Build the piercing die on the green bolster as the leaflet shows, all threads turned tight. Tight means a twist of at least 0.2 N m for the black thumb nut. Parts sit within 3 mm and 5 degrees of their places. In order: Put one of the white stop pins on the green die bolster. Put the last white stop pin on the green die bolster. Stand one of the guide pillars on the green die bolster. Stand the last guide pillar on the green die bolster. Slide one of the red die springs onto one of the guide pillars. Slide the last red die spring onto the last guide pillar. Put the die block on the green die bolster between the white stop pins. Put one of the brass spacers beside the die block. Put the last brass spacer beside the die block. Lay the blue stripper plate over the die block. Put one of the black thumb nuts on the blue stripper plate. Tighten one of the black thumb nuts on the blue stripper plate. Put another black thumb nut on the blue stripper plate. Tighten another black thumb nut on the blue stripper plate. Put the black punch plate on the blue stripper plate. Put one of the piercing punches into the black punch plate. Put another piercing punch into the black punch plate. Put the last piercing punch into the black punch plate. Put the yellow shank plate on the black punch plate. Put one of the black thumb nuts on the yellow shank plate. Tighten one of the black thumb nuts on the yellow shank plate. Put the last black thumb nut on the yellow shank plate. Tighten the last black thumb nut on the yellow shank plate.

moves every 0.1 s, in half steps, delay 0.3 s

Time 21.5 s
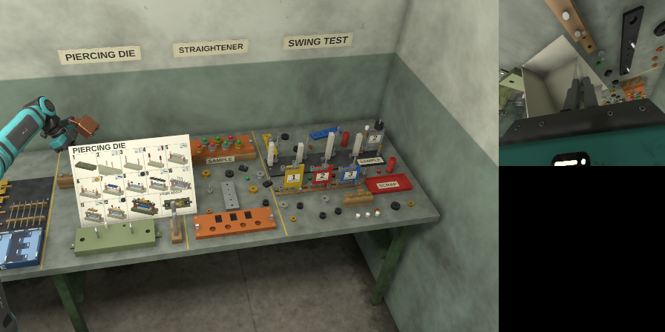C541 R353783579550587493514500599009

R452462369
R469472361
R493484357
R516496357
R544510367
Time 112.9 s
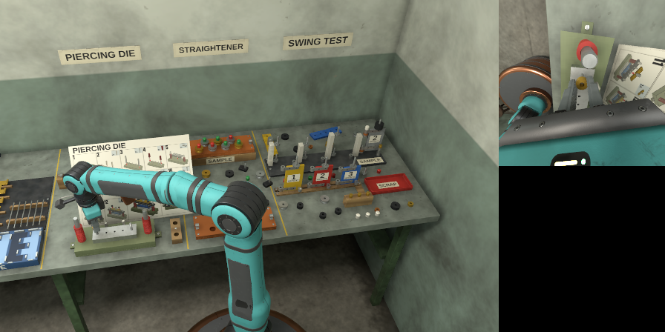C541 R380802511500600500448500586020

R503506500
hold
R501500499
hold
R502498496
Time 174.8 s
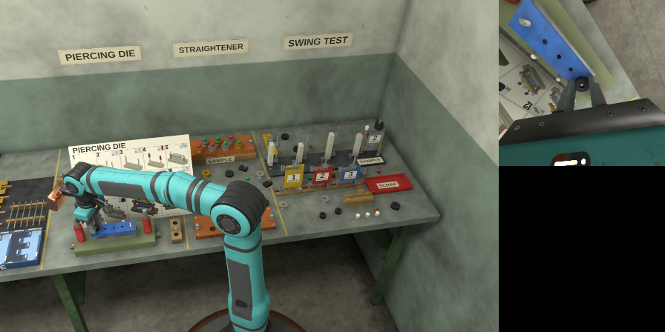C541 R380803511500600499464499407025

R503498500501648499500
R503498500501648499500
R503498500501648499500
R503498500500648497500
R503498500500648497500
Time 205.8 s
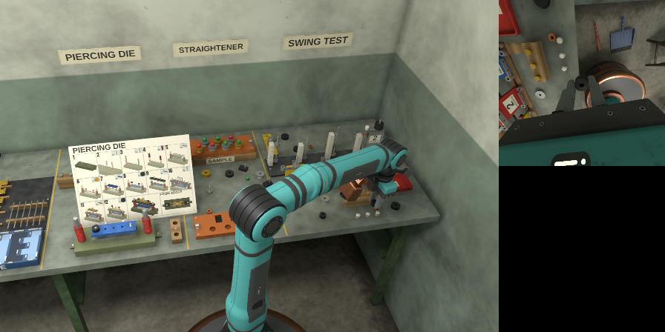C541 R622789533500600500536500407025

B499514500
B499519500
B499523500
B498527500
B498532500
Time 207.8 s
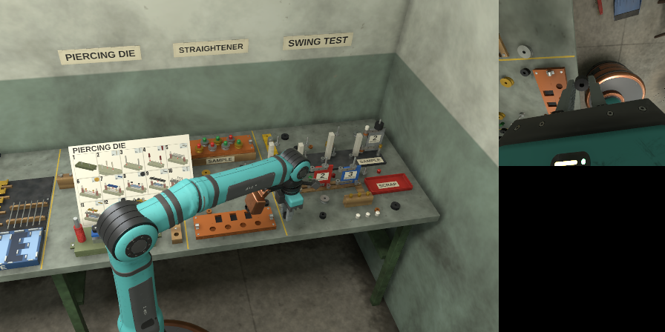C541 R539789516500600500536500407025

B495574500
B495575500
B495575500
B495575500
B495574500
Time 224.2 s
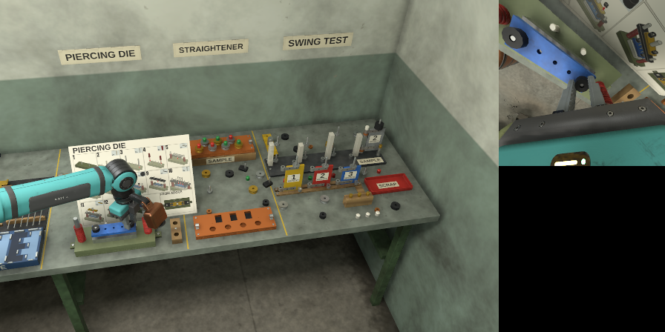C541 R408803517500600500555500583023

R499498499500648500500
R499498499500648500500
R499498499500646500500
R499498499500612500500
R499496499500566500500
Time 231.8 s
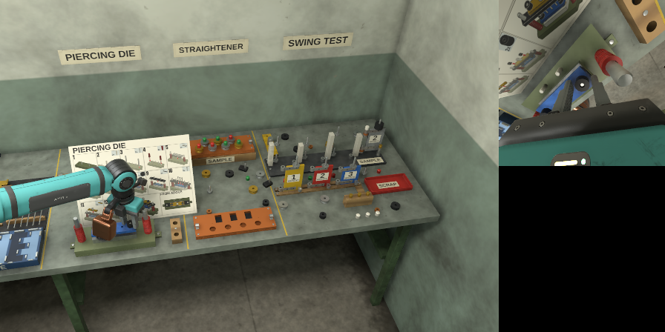C541 R408803517500600500596500474034

R499496499500352500500
R497496497501352499500
R497498497501352499500
R499498496501352499500
R500498497501352499500
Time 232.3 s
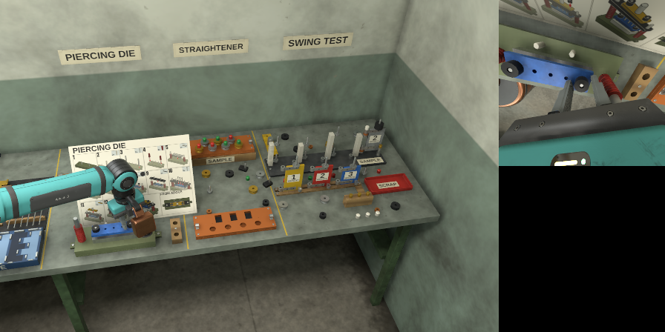C541 R408803517499600500572501570034

R499496499500352500500
R499496499500352500500
R499496499500352500500
R499496499500352500500
R499496499500352500500
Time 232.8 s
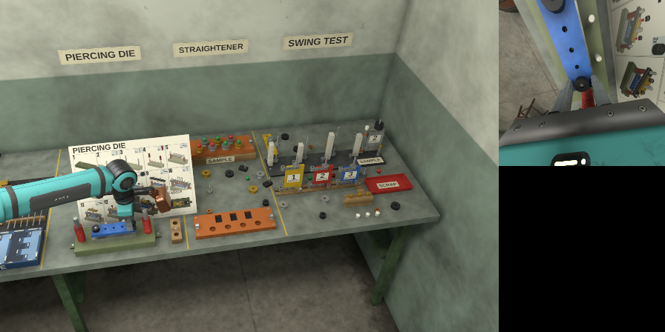C541 R408804517500600500476500597034

R497496497501352501500
R499498496501352501500
R500498497501352501500
R499498499500352500500
R499496499500352500500
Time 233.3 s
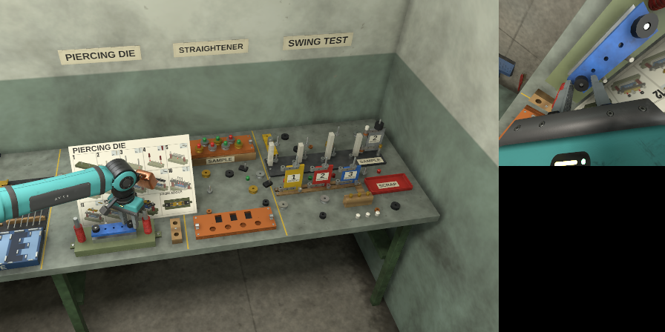C541 R408803517500600499404500527034

R499496499500352500500
R499496499500352500500
R499496499500352500500
R499496499500368500500
R499496499500444500500
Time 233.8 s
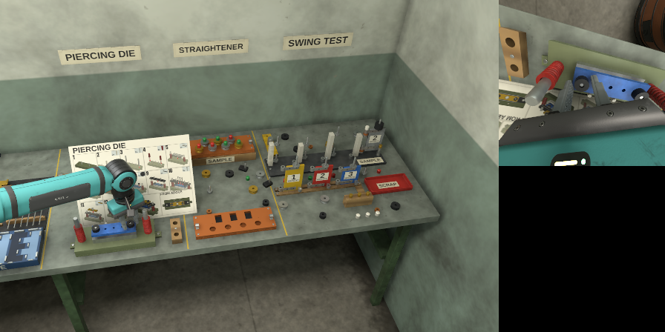C541 R408803517500600500428500431034

R499498499500534500477
R499498499499604501500
R499498499500634500500
R499498499500646500500
R499498499500648500500
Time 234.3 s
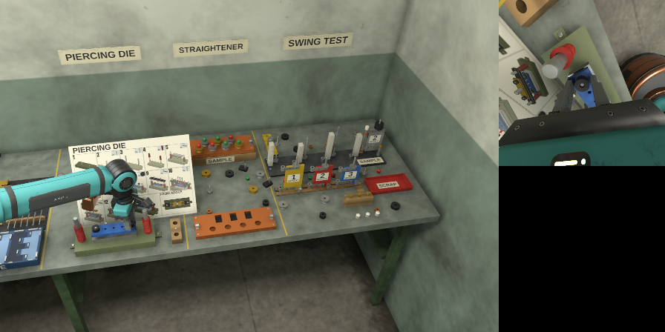C541 R408803517500600500483500401025

R499498499501648499500
R499498499501648499500
R499498499501648499500
R499498499501648499500
R499498499501648499500
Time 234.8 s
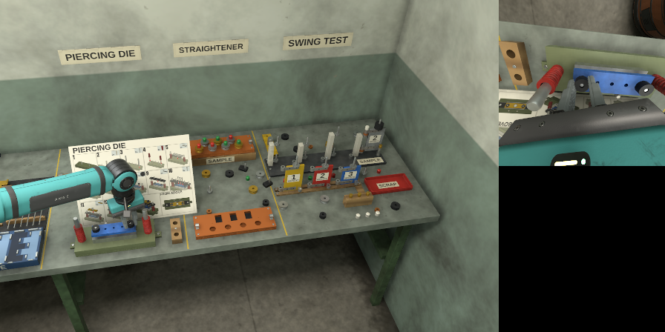C541 R408803516500600500408500460023

R499498499501648499500
R499498499501648499500
R499498499501648499500
R499498499499648499500
R499498499499648499500
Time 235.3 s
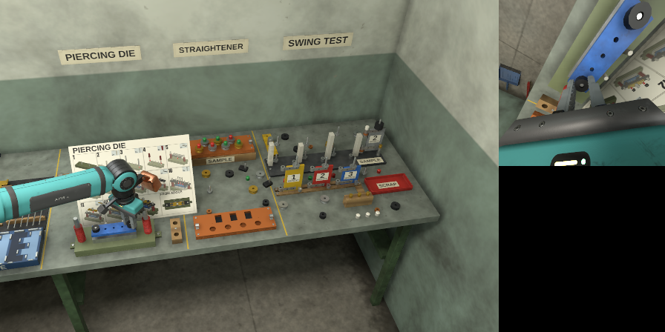C541 R408803516500600500419500559023

R499498499500648500500
R499498499500648500500
R499498499500648500500
R499498499500648500500
R499498499500648500500
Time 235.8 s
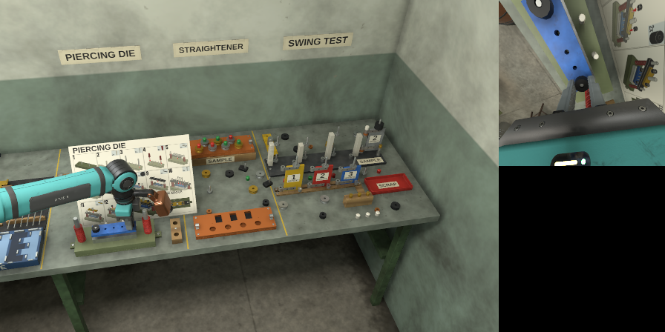C541 R408804517500600500510500599023

R499498499500648500500
R499498499500648500500
R499498499500648500500
R499498499500648500500
R499498499500642500500
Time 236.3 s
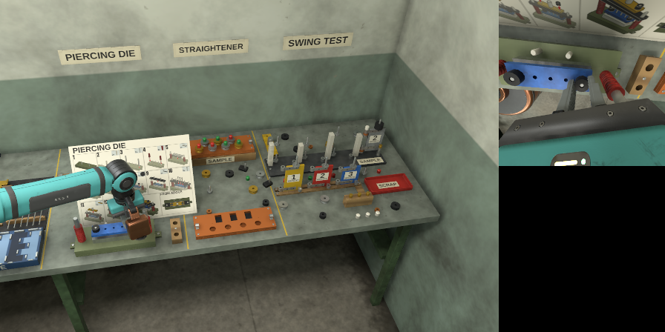C541 R408804517500600500591500541023

R499498499500602500500
R499498499500558500500
hold
hold
hold
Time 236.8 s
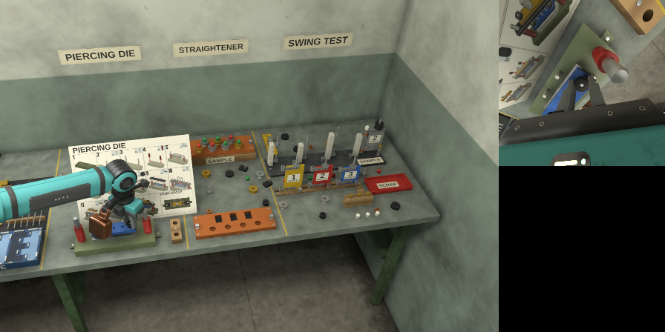C541 R408804517500600500585500447023

hold
R499498499500500500511
R499498499500492500500
R499498499500454500500
R497496497500410500500
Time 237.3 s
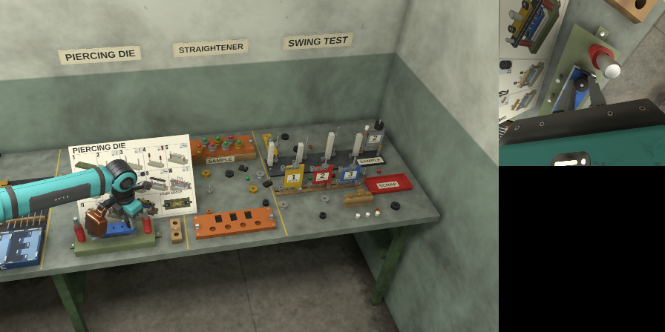C541 R408804517500600500579500439023

R497496497500376500500
R497496497500360500500
R499496499500354500500
R499496499500352500500
R499496499500352500500
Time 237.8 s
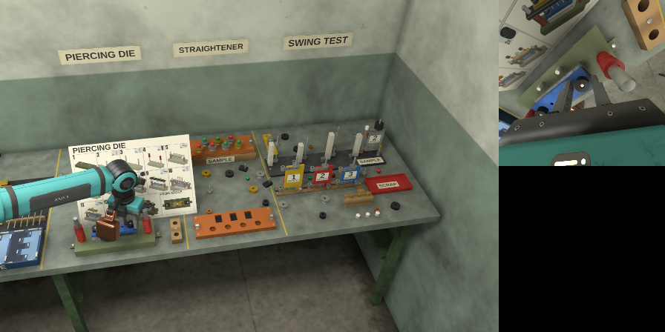C541 R408804517500600500599500483034

R499498499501352499500
R499498499501352499500
R497498497501352499500
R499496496501352499500
R499496496500352500500
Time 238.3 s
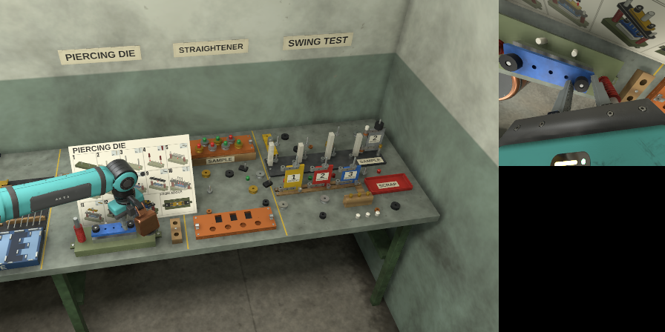C541 R408804517500600500565500576034

R500496497500352500500
R499496499500352500500
R499496499500352500500
R499496499501352499500
R499496499500352500500
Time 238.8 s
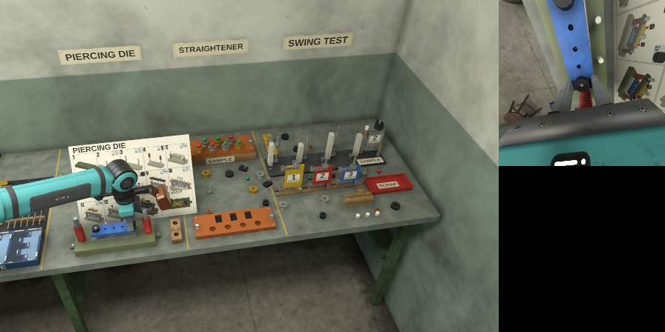C541 R408804517500600499466500594034

R499498499501352501500
R499498499501352501500
R499498499501352501500
R497496497500352500500
R497496497500352500500
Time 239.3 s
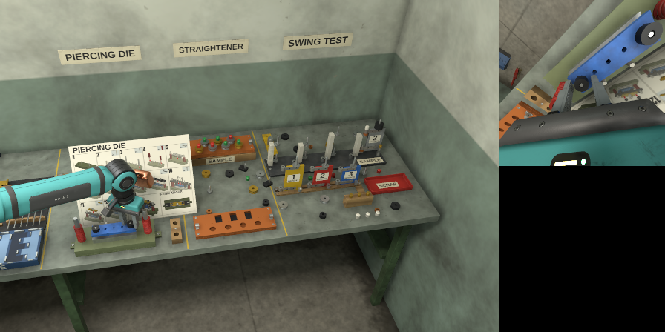C541 R408804517500600500402500518034

R499496499500350500500
R500496497500350500500
R500496497500352500500
R499496499500368500500
R499498499500442500500
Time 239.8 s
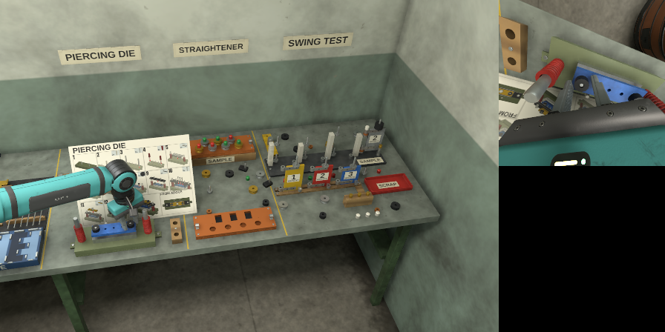C541 R408804517500600500436500424034

R499498499499526501477
R499498499499592501500
R499496499500624500500
R499496499500634500500
R499496499500638500500
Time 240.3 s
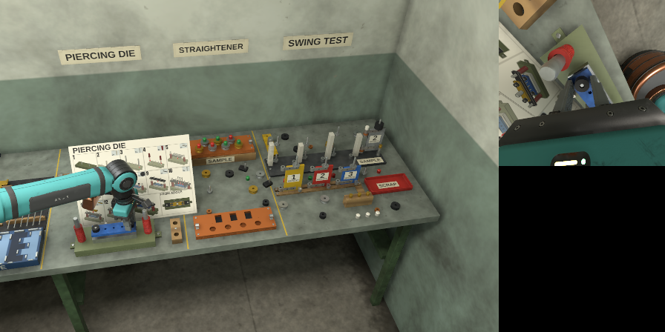C541 R408804517500600500478500402025

R499496499500636500500
R499496499501636499500
R499496499501636499500
R499496499501638499500
R499496499501638499500
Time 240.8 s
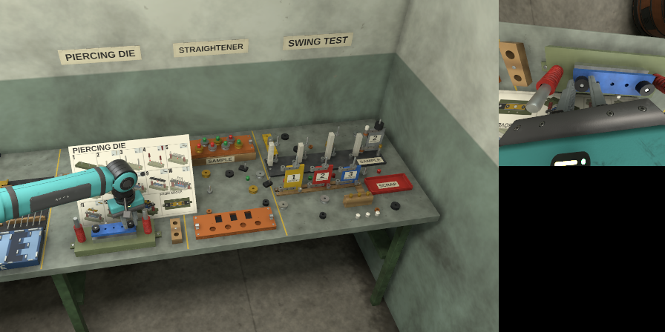C541 R408804516500600500408500460025

R499498499500636500500
R499498499499636499500
R499498499499636499500
R499498499499636499500
R499498499499634499500
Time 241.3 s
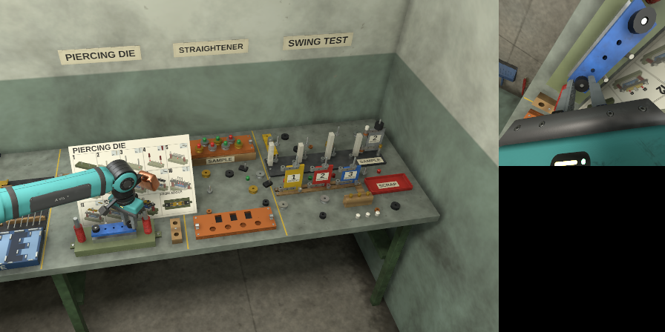C541 R408804516500600500415500553025

R499498499499622499500
R499498499499610499500
R499498499500600500500
R499498499500596500500
R499498499500594500500
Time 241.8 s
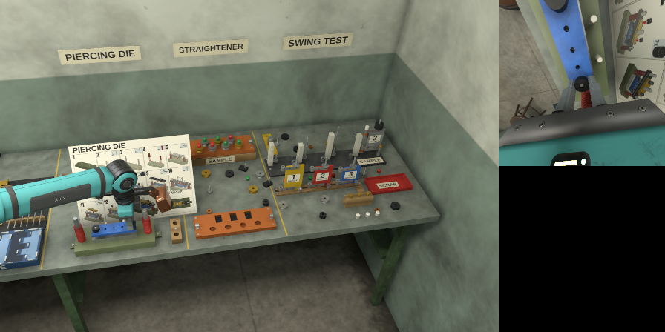C541 R408804517500600500491500600025

R499498499500592500500
R499498499500592500500
R499496499500592500500
R499496499500592500500
R499496499500592500500
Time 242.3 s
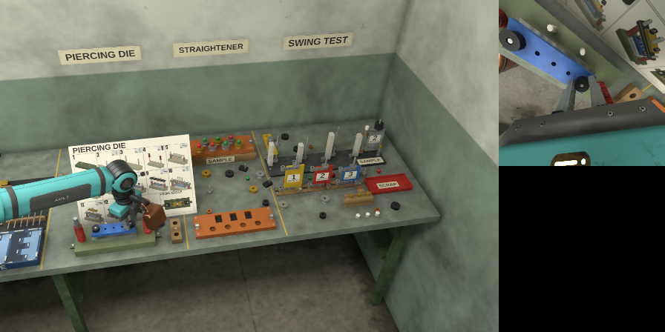C541 R408804517500600500555500584025

R499496499500592500500
R499496499500592500500
R499496499500594500500
R499496499500590500500
R499498499500574500500
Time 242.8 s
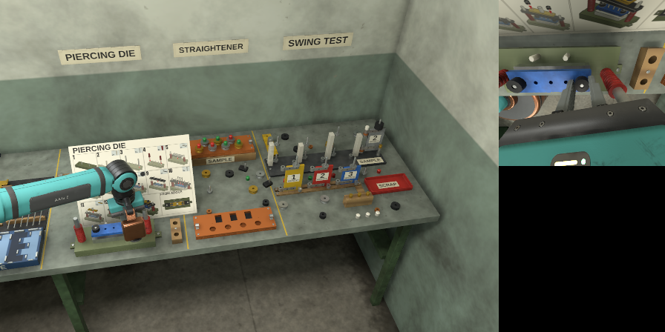C541 R408804517500600500594500533025

R497498497500554500500
R497498497500540500500
R499496499500496500500
hold
hold
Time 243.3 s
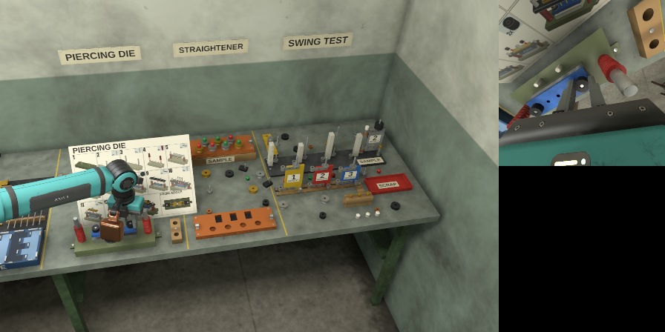C541 R408804517500600500598500482024

hold
hold
R499496499500520500500
R499496499500540500500
R499496499500542500500
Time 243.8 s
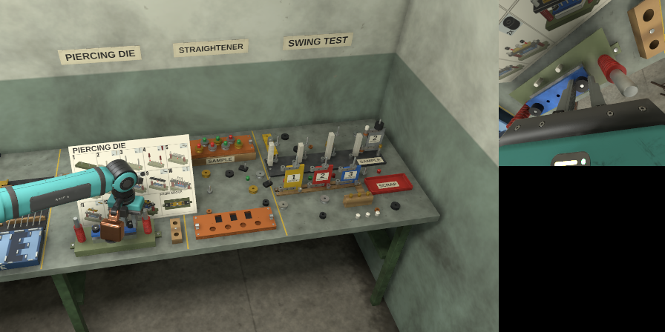C541 R408804517500600500599500485023

hold
hold
hold
hold
hold
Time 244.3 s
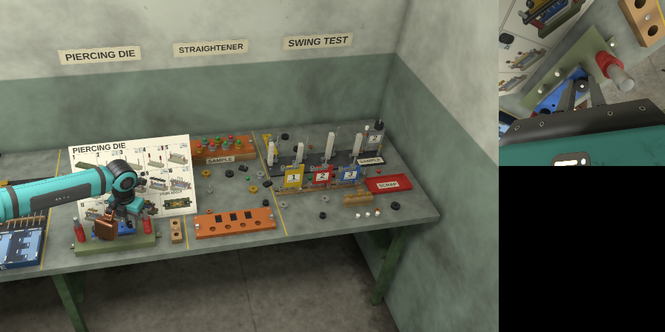C541 R408804517500600500595500467025

hold
R497496497
hold
hold
R496496496501516499500
R496496496500528500500
R497496497500526500500
R497496497
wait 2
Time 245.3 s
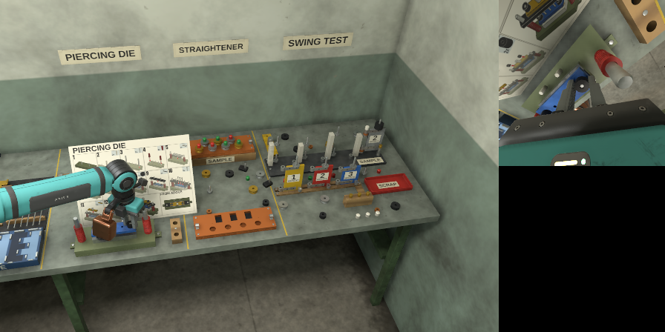C541 R408804517501600500592500461025

hold
R497496497500516500500
R497496497500528500500
R499496499500526500500
hold
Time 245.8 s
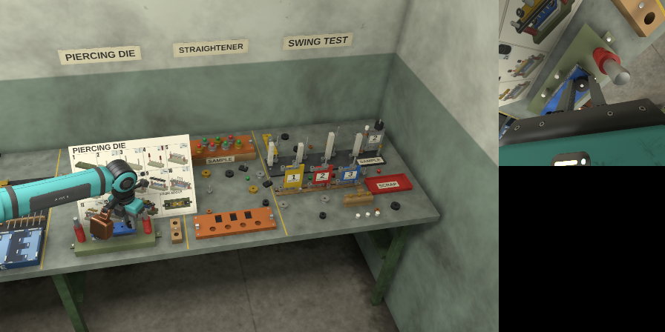C541 R408804517500600500589500455025

R499496499
hold
hold
R497494497501502499510
R497494497501496499509
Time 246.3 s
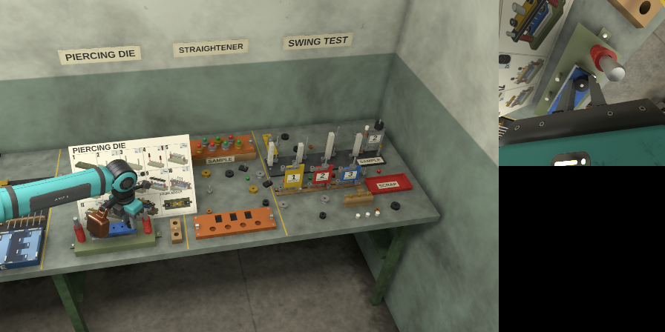C541 R408804516500600499583500445025

R497494497500460500500
R500496497500418500500
R500496497500386500500
R500496497500370500500
R499496499500366500500
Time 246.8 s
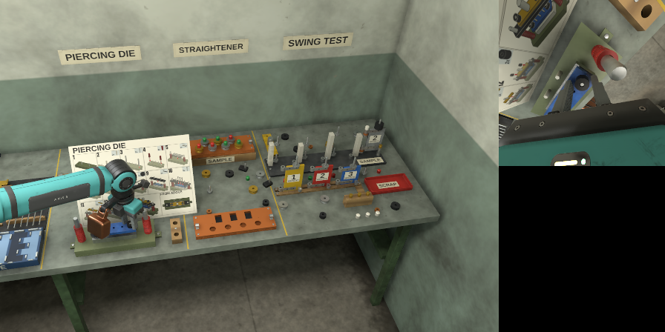C541 R408803516500600500589500454034

R499496499500364500500
R499498499500364500500
R497496497500364500500
R497498497500364500500
R497496497501364499500
